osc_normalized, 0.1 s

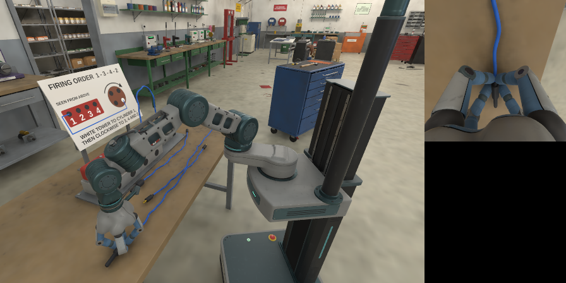R 621 219 18, 0 0 -100, -31 95 0, 15, tips 0 -14 152, 12 0 151, 0 20 155, -20 0 155. Base. Camera 393 672 617, -9 -87 -49, -99 10 0

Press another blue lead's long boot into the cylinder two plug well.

[0.000, 0.000, 0.000, 0.000, 0.000, 0.000, 1.00, 0.000, 0.000, 0.000, 0.000, 0.000, 0.000, 0.000, 0.000, 0.000, 0.000, 0.000, 0.000, 0.000, 0.000, 0.000]
